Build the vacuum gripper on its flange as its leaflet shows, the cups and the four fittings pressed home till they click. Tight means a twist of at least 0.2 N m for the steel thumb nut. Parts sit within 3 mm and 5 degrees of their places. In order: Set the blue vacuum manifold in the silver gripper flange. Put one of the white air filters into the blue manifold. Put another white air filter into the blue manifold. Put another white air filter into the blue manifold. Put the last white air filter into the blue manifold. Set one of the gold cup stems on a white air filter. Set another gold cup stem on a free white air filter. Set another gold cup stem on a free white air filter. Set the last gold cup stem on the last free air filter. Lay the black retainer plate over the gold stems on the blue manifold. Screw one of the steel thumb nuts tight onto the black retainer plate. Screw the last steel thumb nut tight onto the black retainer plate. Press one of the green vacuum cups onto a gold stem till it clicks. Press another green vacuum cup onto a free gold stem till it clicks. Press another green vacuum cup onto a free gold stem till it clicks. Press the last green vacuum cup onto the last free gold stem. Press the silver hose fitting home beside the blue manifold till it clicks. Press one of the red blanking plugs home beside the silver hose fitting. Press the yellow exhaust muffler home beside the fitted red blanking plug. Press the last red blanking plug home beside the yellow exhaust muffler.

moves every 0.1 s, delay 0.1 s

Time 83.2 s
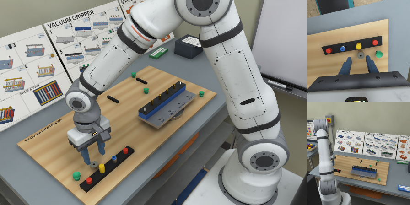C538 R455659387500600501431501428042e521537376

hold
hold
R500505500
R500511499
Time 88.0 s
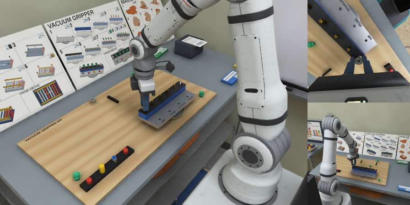C538 R493651439500600501525501403023e544530391

R500504500
hold
hold
R500501500500521500500
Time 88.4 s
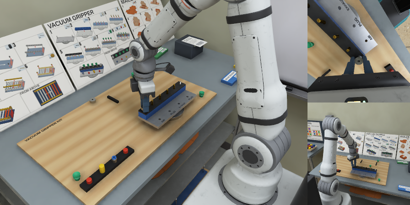C538 R493652439500600501525501403023e543531391

R500501500500543500500
R500501500500556500500
R500501500500557500500
R500501500500557501500
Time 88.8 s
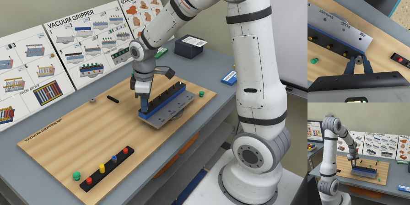C538 R493652439500600501479501402023e543531391

R500501500500558501500
R500501500500558500500
R500501500500557500500
R501501501500557500500
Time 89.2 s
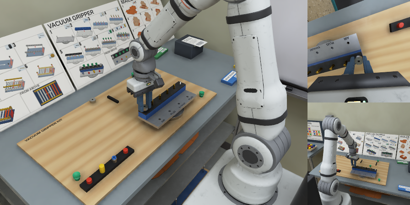C538 R493652439500600501416500446023e543531391

R501501501500557500500
R501501501501558500500
R501501501501558500500
R501501501501557500500
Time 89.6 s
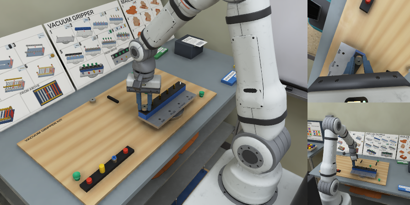C538 R493652439500600500402500521023e543531392

R501501501500557500500
R501501501501557500500
R501501500501558500500
R502501500501558500500
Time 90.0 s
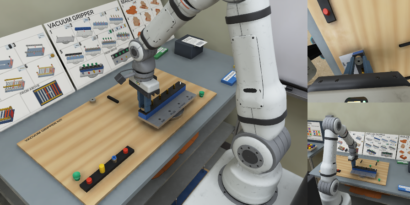C538 R492652439500600500446500584023e543531392

R502500500501557500500
R502500500501557500500
R502500500500554500500
R502500500500536500500
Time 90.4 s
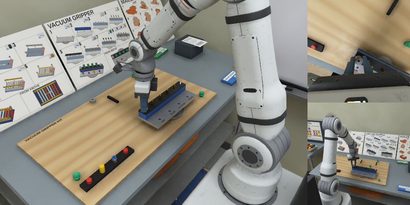C538 R492652439500600500521500598023e543531392

hold
R502500500501503500500
hold
hold
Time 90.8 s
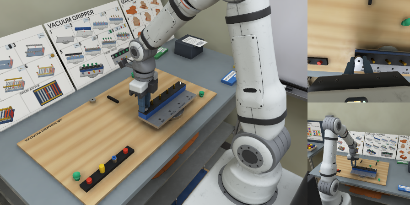C538 R492652439499600501550500586023e543531392

hold
R501500500500498500510
R501500500500492500509
R501500500500474499500
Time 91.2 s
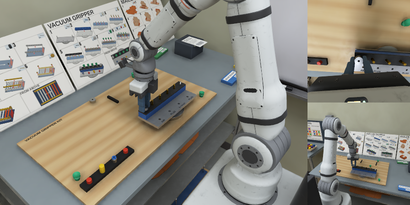C538 R492652439499600501549500587026e543531391

R501500500500454499500
R500500500500443500500
R500500500500440500500
R500500500500440500500
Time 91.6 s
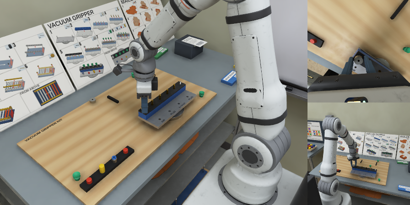C538 R493652439499600501489499599032e543531392

R500500499500440499500
R500500500500441499500
R500500500499440500500
R500500500499440500500
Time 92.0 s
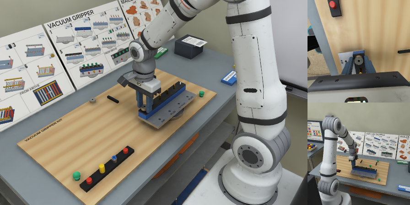C538 R493652439500600501419499559032e543531391

R501500500500440500500
R500499499500440500500
R500499500500440500500
R500500500500441499500
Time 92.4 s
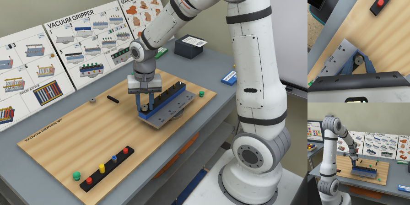C538 R493652439499600501402499480032e543531391

R500500500500441499500
R500500500500440499500
R500500500500440500500
R500500500500440500500
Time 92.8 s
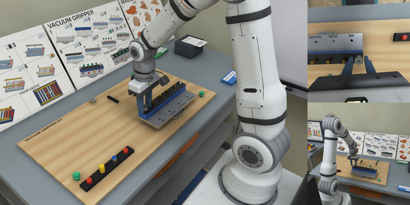C538 R493652439500600501449501414032e543531392

R500500500500440500500
R500500500500440500500
R500500500500440499500
R500499500500440499500
